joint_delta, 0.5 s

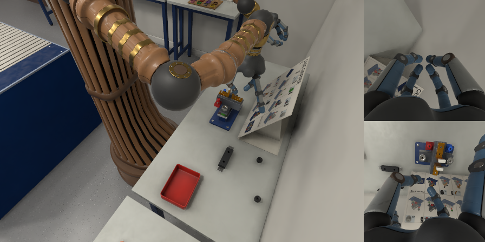R joints 28 78 -95 109 77 -89 35, 589 -8 234, 0 0 -100, 69 72 0, 30, tips 0 -25 179, 144 0 159, 0 25 179, -146 0 158. L joints 84 75 -115 127 9 -67 -27, 674 459 239, 75 27 -60, -10 95 29, 19, tips 0 19 179, 20 0 179, 0 -19 179, -19 0 179. Torso joints 506. Base. Camera 654 -721 845, -27 57 -78, 90 43 0

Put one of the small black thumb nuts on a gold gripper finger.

R508500505497503495538501t500501500i502500498m500500500r501500500 Lt500501500i500501500m500500500r500500500 B500500500
